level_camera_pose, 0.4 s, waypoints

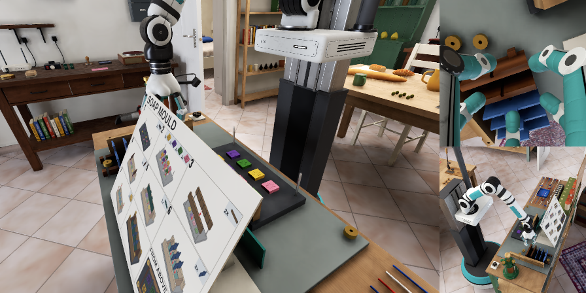R -167 295 646, 0 100 -3, -71 -2 -70, 66, tips 0 -41 146, 38 -13 146, 24 33 146, -24 33 146, -39 -13 147. Base. Camera 441, 0 52 86, 100 0 0
R458574412500600497429498430066t500500500i500500500m500500500r500500500l500500500 B500500500

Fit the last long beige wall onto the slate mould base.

R449575420497600497400497491065i500501500l501500500
